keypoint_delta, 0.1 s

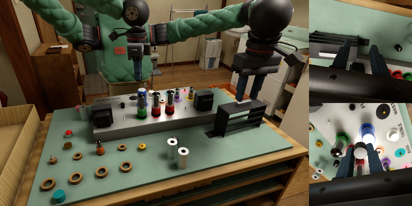R -58 269 647, 0 100 -1, 6 1 100, 24. L 264 260 476, 0 100 0, -97 0 -25, 36. Base. Camera 470, 0 51 86, 100 0 0

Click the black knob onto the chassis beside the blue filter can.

R482523544500500515499500489 L500500500 B500500500
